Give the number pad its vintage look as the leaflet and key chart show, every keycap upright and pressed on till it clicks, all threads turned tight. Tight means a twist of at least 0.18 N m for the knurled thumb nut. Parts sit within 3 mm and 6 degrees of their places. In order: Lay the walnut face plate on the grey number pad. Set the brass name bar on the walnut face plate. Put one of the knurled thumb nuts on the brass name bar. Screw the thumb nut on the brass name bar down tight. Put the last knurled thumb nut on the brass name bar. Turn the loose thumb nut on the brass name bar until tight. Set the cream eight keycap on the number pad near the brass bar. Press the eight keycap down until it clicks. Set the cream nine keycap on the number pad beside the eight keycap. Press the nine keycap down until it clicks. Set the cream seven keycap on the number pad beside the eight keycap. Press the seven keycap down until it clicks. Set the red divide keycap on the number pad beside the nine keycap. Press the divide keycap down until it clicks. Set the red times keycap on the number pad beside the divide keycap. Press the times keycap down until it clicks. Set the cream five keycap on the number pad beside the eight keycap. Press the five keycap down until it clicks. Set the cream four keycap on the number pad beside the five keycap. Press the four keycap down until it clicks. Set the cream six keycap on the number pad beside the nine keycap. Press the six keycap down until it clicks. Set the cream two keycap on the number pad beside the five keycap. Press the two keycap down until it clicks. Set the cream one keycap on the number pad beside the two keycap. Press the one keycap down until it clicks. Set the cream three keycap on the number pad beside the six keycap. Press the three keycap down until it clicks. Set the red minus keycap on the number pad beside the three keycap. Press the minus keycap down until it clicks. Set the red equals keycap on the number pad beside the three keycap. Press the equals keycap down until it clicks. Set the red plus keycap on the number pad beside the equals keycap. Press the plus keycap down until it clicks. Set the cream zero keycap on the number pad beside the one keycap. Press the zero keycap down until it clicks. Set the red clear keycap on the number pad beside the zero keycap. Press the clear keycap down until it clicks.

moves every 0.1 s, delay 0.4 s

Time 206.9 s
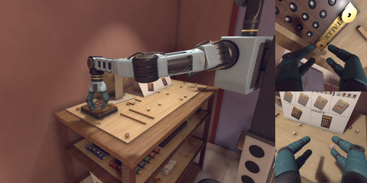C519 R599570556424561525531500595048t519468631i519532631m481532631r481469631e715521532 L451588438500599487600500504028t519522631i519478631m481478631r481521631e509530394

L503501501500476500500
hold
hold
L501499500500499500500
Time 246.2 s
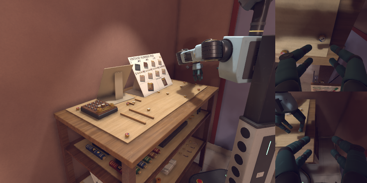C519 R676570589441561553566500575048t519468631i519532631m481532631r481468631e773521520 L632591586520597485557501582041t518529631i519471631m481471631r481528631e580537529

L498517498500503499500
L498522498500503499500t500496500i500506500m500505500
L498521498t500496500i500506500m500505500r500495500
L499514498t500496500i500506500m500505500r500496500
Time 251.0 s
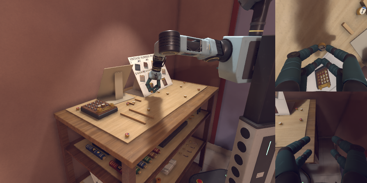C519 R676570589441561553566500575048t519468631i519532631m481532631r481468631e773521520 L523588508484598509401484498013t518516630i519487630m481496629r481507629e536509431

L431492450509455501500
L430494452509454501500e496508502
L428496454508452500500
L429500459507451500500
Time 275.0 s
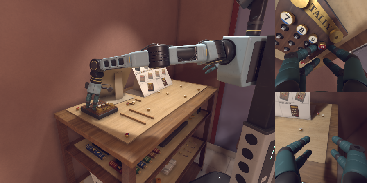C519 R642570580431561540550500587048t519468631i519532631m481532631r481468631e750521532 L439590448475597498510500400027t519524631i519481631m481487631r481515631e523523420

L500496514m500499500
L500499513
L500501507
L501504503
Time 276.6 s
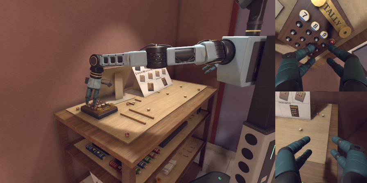C519 R641570580431561540550500587048t519468631i519532631m481532631r481468631e750521532 L438585454475597497509500400028t519523631i519478631m481478631r481522631e522524424

hold
L501504499
L501508499
L501510500
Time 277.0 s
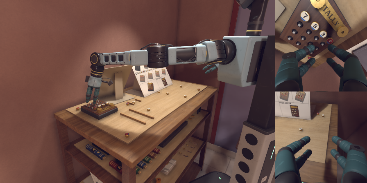C519 R642570580431561540550500587048t519468631i519532631m481532631r481468631e750521532 L439584454475597498510500400028t519522632i519478631m481478631r481522631e522523423

L501510500
L500515500
L499521499
L499520499
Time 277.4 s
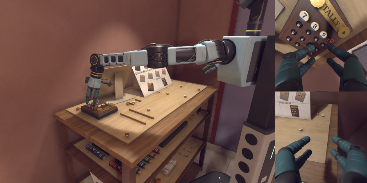C519 R642570580431561540550500587048t519468631i519532631m481532631r481468631e750521532 L439586454475597498510500400028t519522632i519478631m481478631r481522631e522524423

L498517500
L498500502t501504502
L498484502
L499481501t502505502
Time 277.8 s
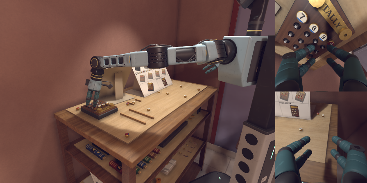C519 R643570580431560540550500587048t519468631i519532631m481532631r481468631e750521532 L439588453475597497510500400025t518520630i519478631m481478631r481522631e522525425

Lt501502501
Lt500500499
Lt500499500
hold
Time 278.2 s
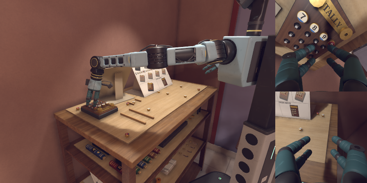C519 R642570580431561540550500587048t519468631i519532631m481532631r481468631e750521533 L438587454476597497509499400028t518522631i519478631m481478631r481522631e521525425

Lt500499500
hold
L501499499
hold
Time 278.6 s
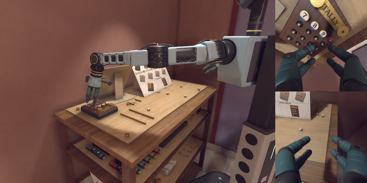C519 R642570580431561540550500587048t519468631i519532631m481532631r481468631e750521532 L439584454475597497510500400028t519523631i519478631m481478631r481522631e522524423

L501499499
hold
hold
hold
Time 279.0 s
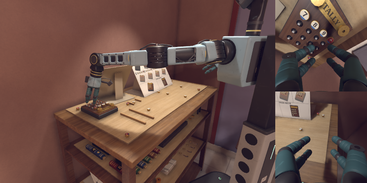C519 R642570580431561540550500587048t519468631i519532631m481532631r481468631e750521532 L439584454475597498510500400028t519522631i519478631m481478631r481522631e522524423

hold
hold
L506489495500506499500t500507500i500493501m500494500r500507500
L511481489499514496500
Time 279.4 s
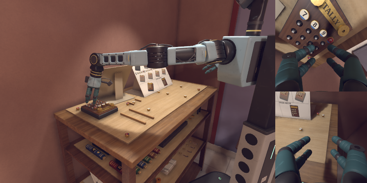C519 R642570580431561540550500587048t519468631i519532631m481532631r481468631e750521532 L438584454475597498510500400027t519522631i519478631m481478631r481522631e522524424

L521479479498528493500
L530484470498541491500i500497500
L537492463499552490500e516488460
L541498459501557489500m500499500
L543503457503560490500
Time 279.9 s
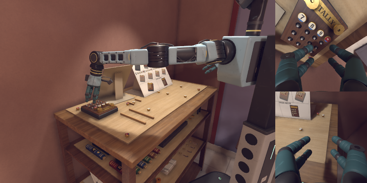C519 R642570580431561540550500587048t519468631i519532631m481532631r481468631e750521532 L440581452477597499501499400038t519528631i519473631m481474631r481527631e522523421

L544505456505560491500
L545506455507560492500
L545506455510560494500e524498470
L546506454512560495500e524502472
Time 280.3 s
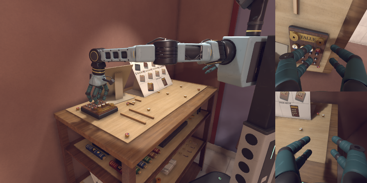C519 R642570580431561540550500587048t519468631i519532631m481532631r481468631e750521532 L452578441489599507447500415041t519529631i519471631m481472631r481529631e527518409

L547506453515560497500e524506473
L548507453517559498500
L548508453519558500500
L546511455520555501500
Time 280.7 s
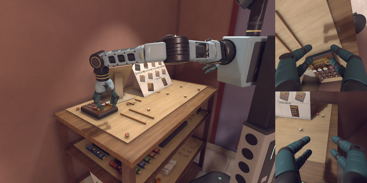C519 R642570580431561540550500587048t519468631i519532631m481532631r481468631e750521532 L466581426505598517406511467041t519529631i519471631m481472631r481529631e535515398

L542515459520549502500
L532519469516537501500
L521521479511525501500e505514496
L511516489
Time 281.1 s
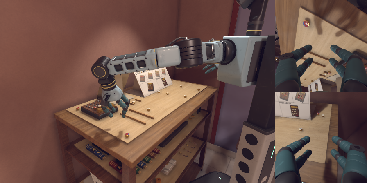C519 R642570580431561540550500587048t519468631i519532631m481532631r481468631e750521532 L481583412521594526407512534041t519529631i519471631m481472631r481529631e543517390

L505509495503506501500
L503502498501502500500
hold
L501499500
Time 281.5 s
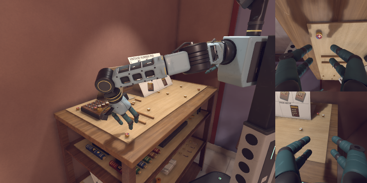C519 R642570580431561540550500587048t519468631i519532631m481532631r481468631e750521532 L491588402531590531427502568041t519529631i519471631m481472631r481529631e548520386

hold
L501504500500501500500t500495500i500505500m500506500r500495500
L502512499500504500500
L502519499500505500500t500495500i500505500r500495500
L502521499499504500500t500495500i500505500m500506500r500495500
